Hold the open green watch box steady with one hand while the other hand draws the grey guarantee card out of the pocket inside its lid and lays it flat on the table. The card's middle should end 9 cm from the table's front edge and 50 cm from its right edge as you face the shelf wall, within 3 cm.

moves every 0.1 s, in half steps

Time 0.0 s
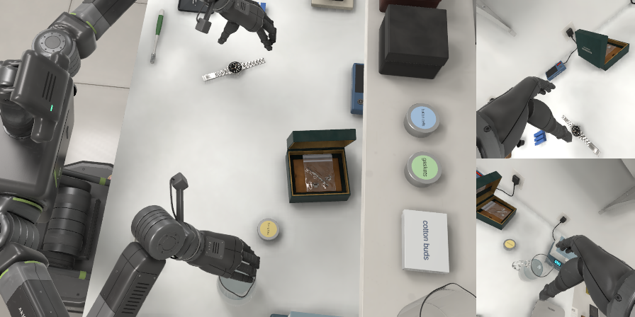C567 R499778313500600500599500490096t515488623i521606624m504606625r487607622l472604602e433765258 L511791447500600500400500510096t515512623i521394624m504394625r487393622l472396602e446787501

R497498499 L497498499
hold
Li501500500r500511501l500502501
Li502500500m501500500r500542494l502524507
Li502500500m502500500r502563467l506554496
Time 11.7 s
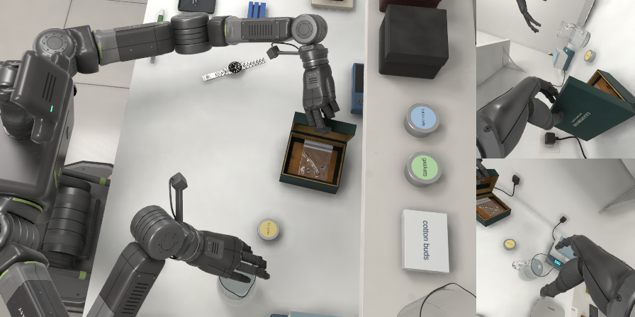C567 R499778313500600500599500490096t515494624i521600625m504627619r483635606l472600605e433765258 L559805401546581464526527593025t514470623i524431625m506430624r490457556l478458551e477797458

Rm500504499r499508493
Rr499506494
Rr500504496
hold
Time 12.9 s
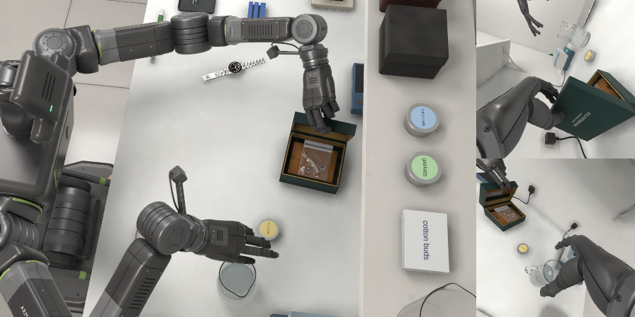C567 R500782323498600508600502503096t515494624i521600625m504631618r483645597l472600605e434765259 L559805401546581464526527593025t515470623i524431626m506431625r490457556l478458551e477796458

R501526582521472502500e518506512
R497524592527470504500e518506512
R493524599529470504500e520504515
R489524607533470506500e521502517
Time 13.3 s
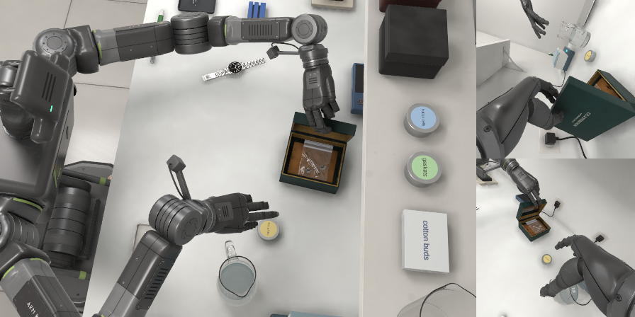C567 R500786340493597522598502521096t515494624i521600625m504631618r483645597l472600605e438765261 L559805401546581464526527593025t515470623i524431626m506431625r490457556l478458551e477796458

R483520613539470507500e524502520
R478518617544470508500e525510519
R476510614547474509500e525510519 Le502496499
R475506612551478511500e525508522
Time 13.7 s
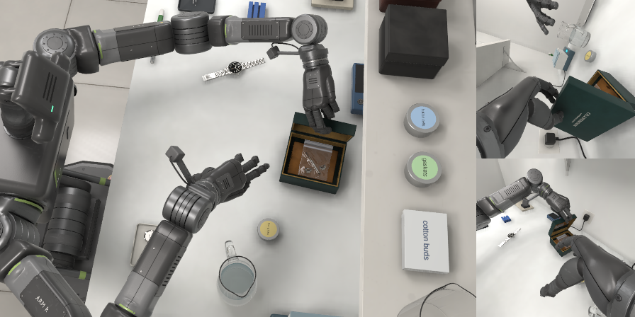C567 R495790367479584549590498543096t515494624i521600625m504631618r483645597l472600605e443767265 L559805401546581464526527593025t515470623i524431626m506431625r490457556l478458551e477796458

R476496606552484513500e525508522
R480494601556490515500e526510523
R489490590556498515500e526514523
R498486579555504516500e525510526
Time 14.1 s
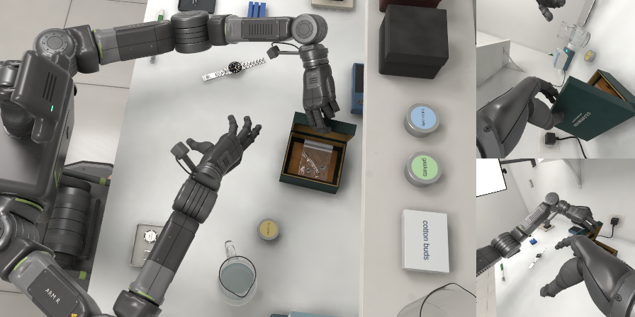C567 R492788386469562572588490547096t515494624i521600625m504631618r483645597l472600605e448768270 L559805401546581464526527593025t515470623i524431626m506431625r490457556l478458551e477796458

R508488568554510519500e526514528
R520492554551518518500e526512531
R531498542549526518500
R541506528543532517500e524516527
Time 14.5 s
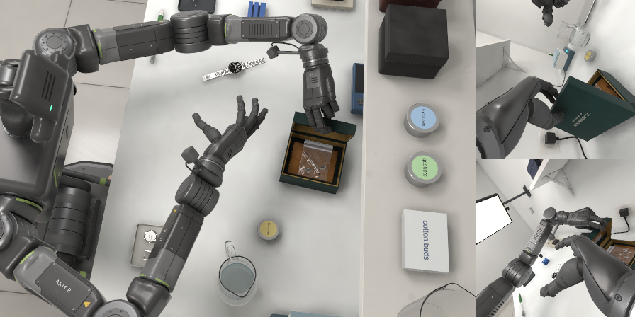C567 R497785399474525593595487529096t515494624i521600625m504631618r483645597l472600605e453769276 L559805401546581464526527593025t515470623i524431626m506431625r490457556l478458551e477796458

R549514515539536517500e523518526
R556524503531540517500e522516529
R556532493527542515500e520512530
R554540483522544514500e518512526
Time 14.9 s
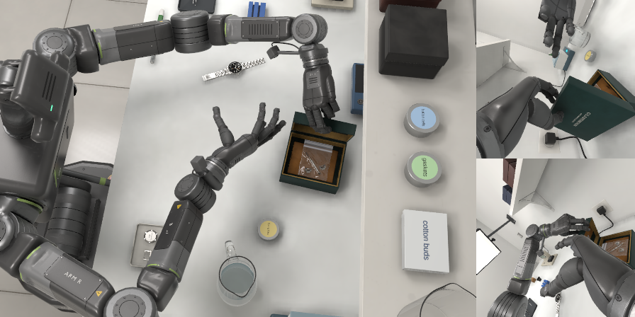C567 R509790399500502600600495500096t515494624i521600625m504631618r483645597l472600605e457772281 L559805401546581464526527593025t515470623i524431626m506431625r490457556l478458551e477796458

R551548472515546514500
R547552466509546513500
R542554462505544511500e514510524
R533554460501542509500e514510524
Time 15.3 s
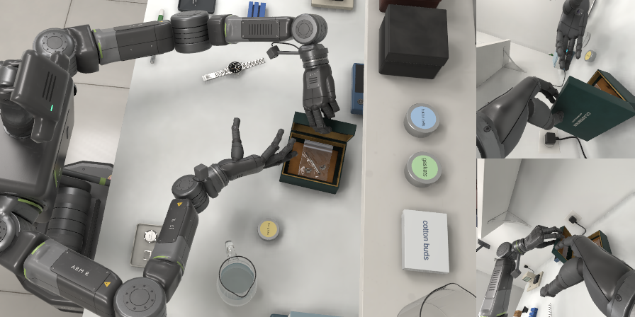C567 R518800393527497596596504473096t515494624i521600625m504631618r483645597l472600605e460775286 L559805401546581463526527593025t515470623i524431626m506431625r490457556l478458551e477796458

R527550457499538506500e512508521
R521548459497534507500e510510518
R514542461496532505500e509508516
R509536464495528503500e507506514
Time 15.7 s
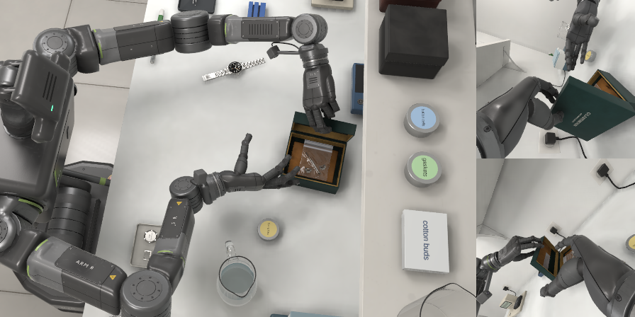C567 R524811384552501585585507448096t515494624i521600625m504631618r483645597l472600605e462776290 L559805401546581464526527593025t515470623i524431626m506431625r490457556l478458551e477796459

R506530469495522503500e506506513 Lt507490498i498511497m501500500
R504520478497516502500e504504509
R501514484497510502500
R500506490498506501500
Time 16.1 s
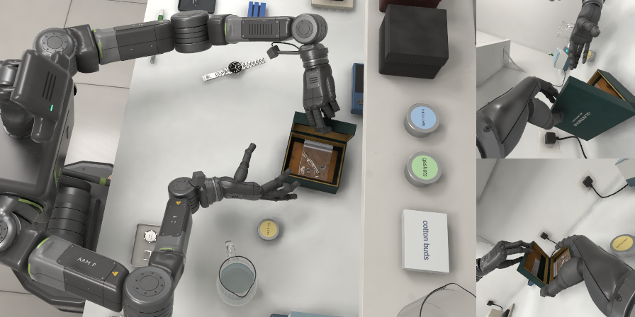C567 R526816379561505579579507439096t515494624i521600625m504631618r483645597l472600605e463777292 L559805401546581464526527593025t515470623i524430626m506430624r490457556l478458551e477796459

R499502496
hold
hold
R501498504
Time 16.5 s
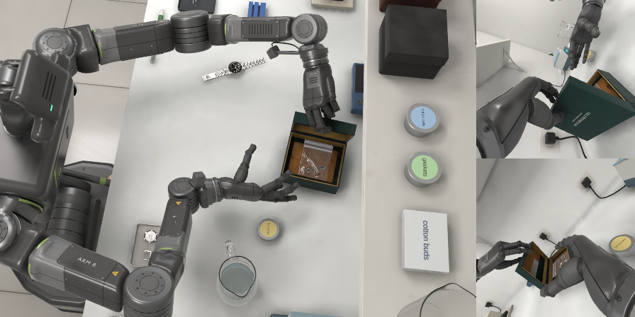C567 R526816379561505579579507439096t515494624i521600625m504631618r483645597l472600605e463777292 L559805401546581464526527593025t515470623i524430626m506430624r490457556l478458551e477796458

R513502523
R526508545501502502500
R534510559
R533510562501502502500 L499506498
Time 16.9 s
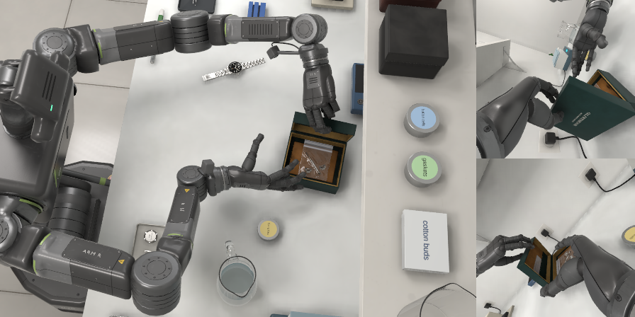C567 R531818388562505579578508438096t515494624i521600625m504631618r483645597l472600605e466780300 L559805401546581464526527593025t515470623i524430626m506430624r490457556l478458551e477796458

R532510561
R534510559501502502500
R534510559501502502500
R531510559
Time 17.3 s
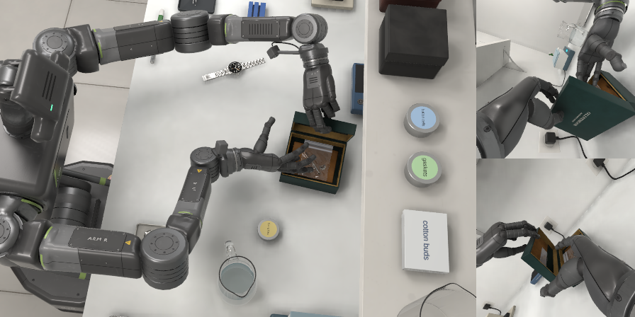C567 R539820401562504578577509437096t515494624i521600625m504631618r483645597l472600605e469784313 L559805401546581464526527593025t515470623i524430626m506430624r490457556l478458551e477796458

R525506551501500502500
R517504542e502524542
R511500534e500534529
R507498532e500540522
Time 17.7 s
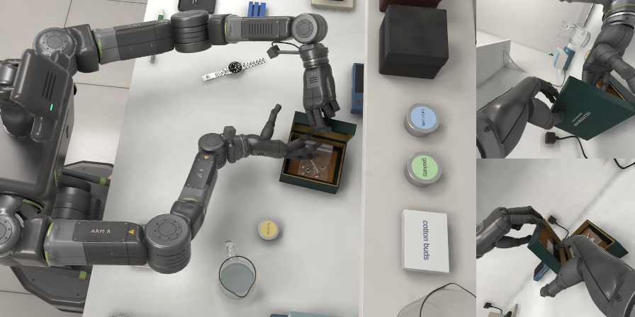C567 R542821409562505578578510438096t515494624i521600625m504631618r483645597l472600605e470789321 L559805401546581464526527593025t515470623i524430626m506430624r490457556l478458551e477796458

R505496525502502499500e498532518
R504494519e499522516
R501492509e498512508
R498496501500500500500
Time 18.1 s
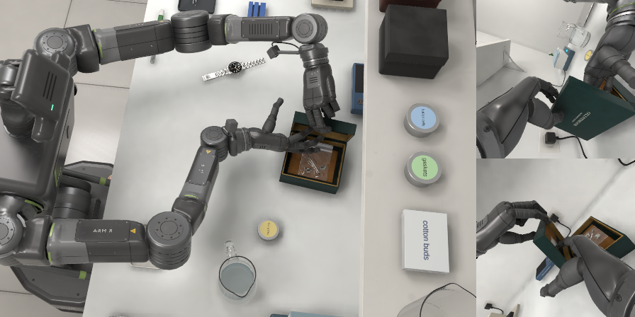C567 R543821413563504578577510437096t515494624i521600625m504631618r483645597l472600605e470793324 L559805401546581464526527593025t515470623i524430626m507430624r490457556l478458551e477796458

hold
R499496498
R502490499507502500500
R504484495513504498500e497522499
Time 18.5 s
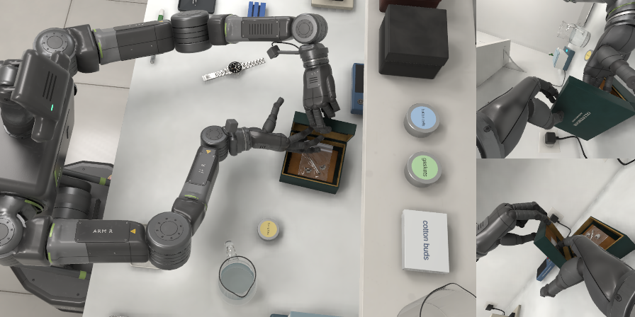C567 R544820413563503577577511437096t515494624i521600625m504631618r483645597l472600605e470794324 L559805401546581464526527593025t515470623i524430626m507430624r490457556l478458551e477796458

R504482495518504498500e496532498
R504482492518506498500e496532498
R505480494518506498500e497528502
R505480494518506498500e495528503
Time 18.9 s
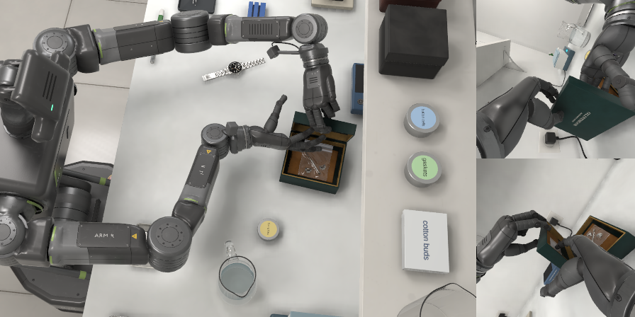C567 R545816412567492574574519435096t515494624i521600625m504631618r483645597l472600605e469799324 L559805401546581464526527593025t515470623i524430626m507430624r490457556l478458551e477796458

R505480494519504496500e495526503
R505480494518504495500e495524506
R505482494518506498500e496520508
R505480494518506498500
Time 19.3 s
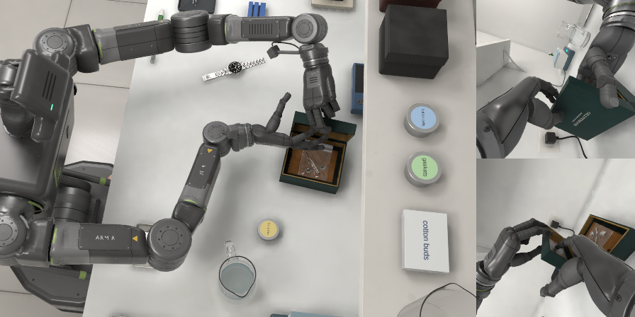C567 R547812411569481570572525435096t515494624i521600625m504631618r483645597l472600605e468804324 L559805401546581464526527593025t515470623i524430626m506430624r490457556l478458551e477796458

R504480495518506498500
R504480495518506498500
R504480495518506498500
R505480494518506498500
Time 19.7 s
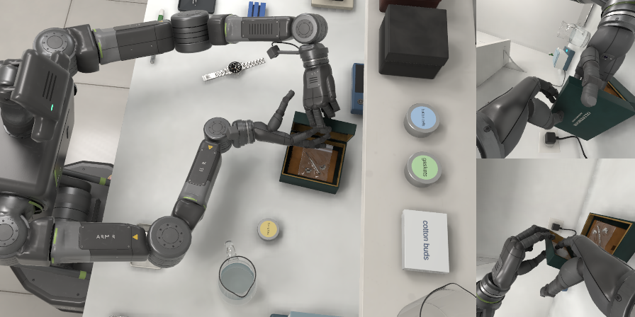C567 R548808410571472564570532436096t515494624i521600625m504631618r483645597l472600605e467805326 L559805401546581464526527593025t515470623i524430626m506430624r490457556l478458551e477796458

R505480494518504498500
R504482495517504496500
R502488496511504498500
hold
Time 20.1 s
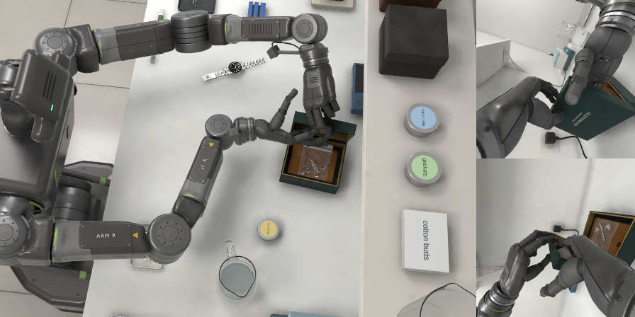C567 R549805409573465559569536437096t515494624i521600625m504631618r483645597l472600605e467806328 L559805401546581464526527593025t515470623i524430626m506430624r490457556l478458551e477796458

hold
hold
hold
hold
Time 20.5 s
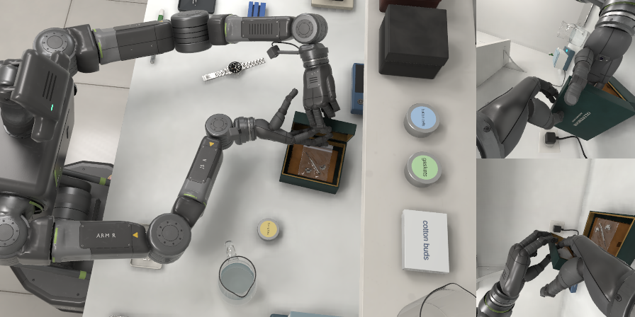C567 R549805409573465559569537437096t515494624i521600625m504631618r483645597l472600605e467806328 L559805401546581464526527593025t515470623i524430626m507430624r490457556l478458551e477796458

R499496498
hold
hold
R498496497
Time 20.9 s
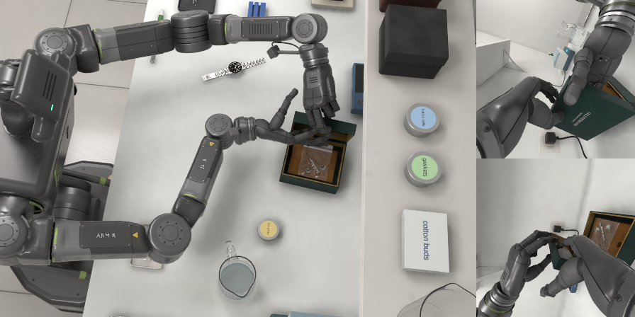C567 R549805409573465559569537437096t515494624i521600625m504631618r483645597l472600605e467806328 L559805401546581464526527593025t515470623i524430626m507430624r490457556l478458551e477796458

hold
hold
R500498500509502499500
R500498500515504497500
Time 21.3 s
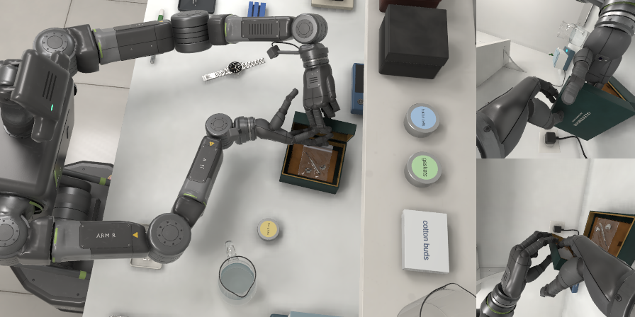C567 R549805409573464558568538437096t515494624i521600625m504631618r483645597l472600605e467806329 L559805401546581464526527593025t515470623i524430626m507430624r490457556l478458551e477796458

R498498501519506496500
R498496501519506496500
R498498501513504498500
hold
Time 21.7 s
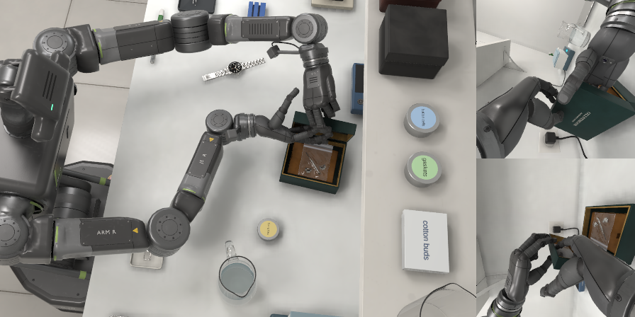C567 R549804409574456550567544440096t515494624i521600625m504631618r483645597l472600604e466809333 L559805401546581464526527593025t515470623i524430626m506430624r490457556l478458551e477796458

hold
R499496498504500499500
R499496498506500498500
hold
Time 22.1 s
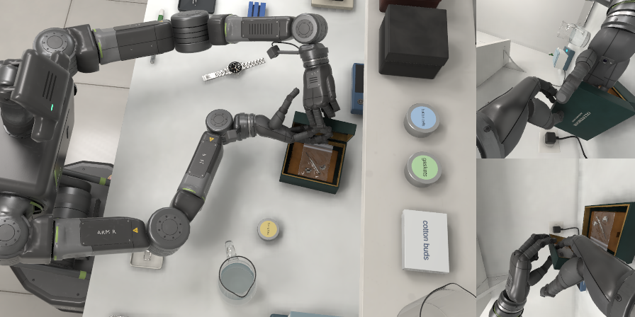C567 R549804409574454549567545441096t515494624i521600625m504631618r483645597l472601604e466809333 L559805401546581464526527593025t515470623i524430626m506430624r490457556l478458551e477796458

hold
R497498499489498502500
R497500499480494502500
R499504498478496493500
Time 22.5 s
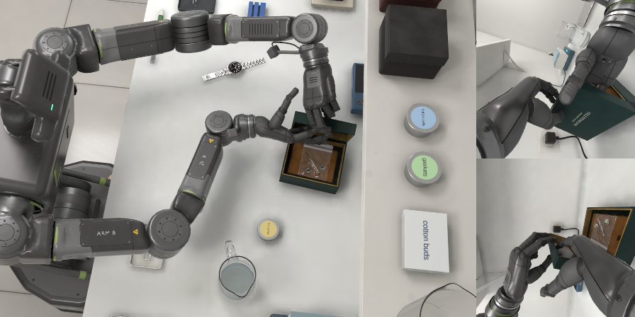C567 R549804409574458553567542439096t515494624i521600625m504631618r483645597l472600604e466808332 L559805401546581464526527593025t515470623i524430626m506430624r490457556l478458551e477796458

R499508498481502484500
R498510501490506478500e490522524
R499508503497508478500e485532532
R499504503509506484500e485528532
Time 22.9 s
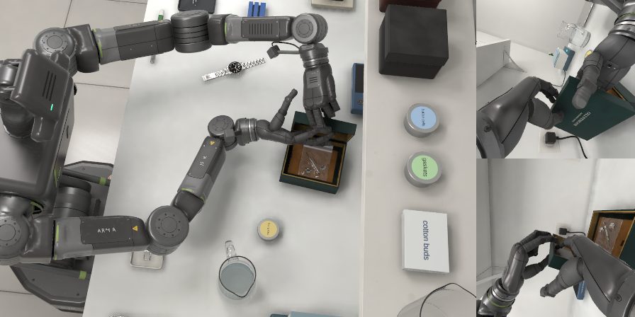C567 R549806410569452554570526434096t515494624i521600625m504631618r483645597l472600605e465811334 L559805401546581464526527593025t515470623i524430626m506430624r490457556l478458551e477796458

R500500500516504491500
R499496498517502496500
R499496498513502498500
R497496499509502499500
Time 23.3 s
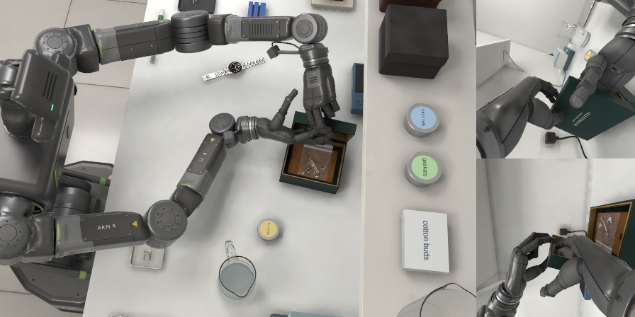C567 R549806409569445548570531435096t515494624i521600625m504631618r483645597l472601604e463814339 L559805401546581464526527593025t515470623i524430626m507430624r490457556l478458551e477796458

hold
hold
Ri500504499
Ri501516494
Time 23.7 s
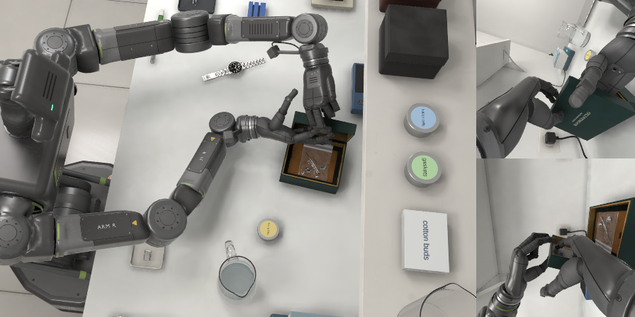C567 R549806409569445547569531435096t515494624i521603625m504631618r483645597l472601604e463814340 L559805401546581464526527593025t515470623i524430626m507430624r490457556l478458551e477796458

hold
Ri501511495
Ri501505498
hold
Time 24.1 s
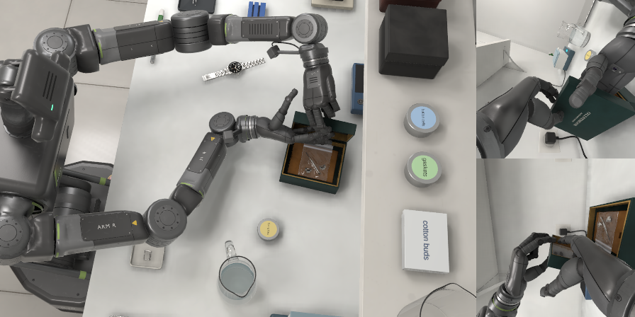C567 R549806410569445547569531435096t515494624i523618619m504631618r483645597l472601604e463814340 L559805401546581464526527593025t515470623i524430626m507430624r490457556l478458551e477796458

Ri500501499
hold
hold
R498498497506500498500
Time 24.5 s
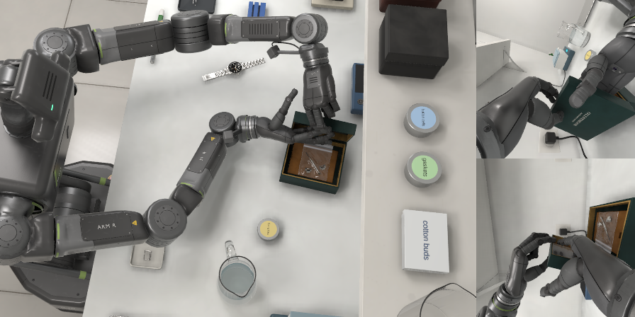C567 R549806410569445547569531435096t515494624i522615620m504631618r483645597l472601604e463814340 L559805401546581464526527593025t515470623i524430626m507430624r490457556l478458551e477796458

R498498494511500498500
R498498494513500498500
R497496495512502497500
R498496497
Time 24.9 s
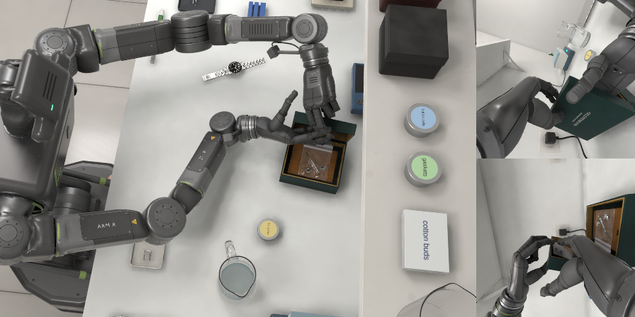C567 R549806408568440542569535437096t515494624i522615620m504631618r483645597l472601604e462815341 L559805401546581464526527593025t515470623i524430626m507430624r490457556l478458551e477796458

R499496498504500499500
hold
hold
hold
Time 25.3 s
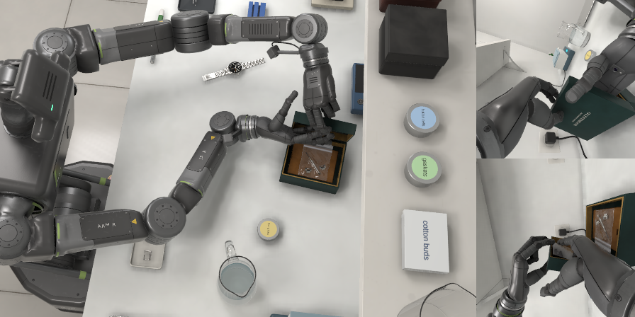C567 R549806408568440541569536438096t515494624i522615620m504631618r483645597l472601604e462815341 L559805401546581464526527593025t515470623i524430626m507430624r490457556l478458551e477796458

R498498497505498497500
R497500495509496496500
R497500492513496494500
R497500492513496494500
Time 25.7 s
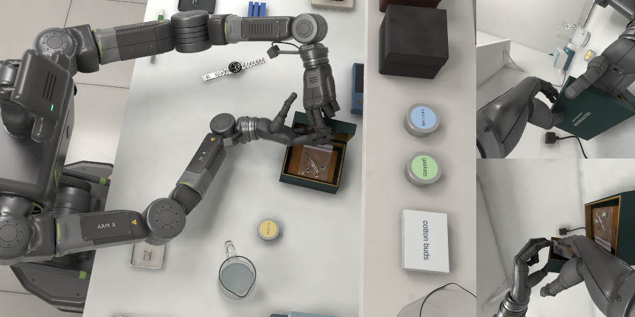C567 R549806407566435539572537441096t515494624i522615620m504631618r483645597l472601604e462816341 L559805401546581464526527593025t515470623i524430626m506430624r490457556l478458551e477796458

R495500493513496494500
R495500493512496497500
R497500495508496497500
R498498497
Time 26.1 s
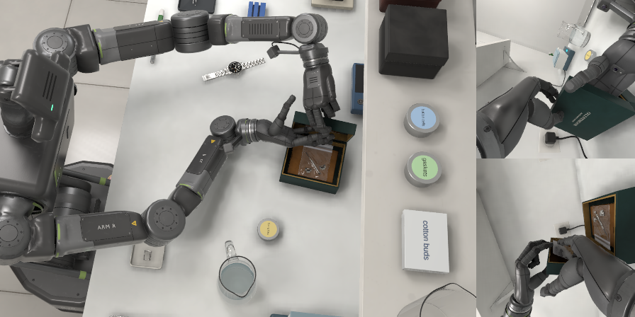C567 R548806406563432537574539446096t515494624i522615620m504631618r483645597l472601604e462817340 L559805401546581464526527593025t515470623i524430626m506430624r490457556l478458551e477796458

hold
R498498497
R498500497500500500500
R498500497
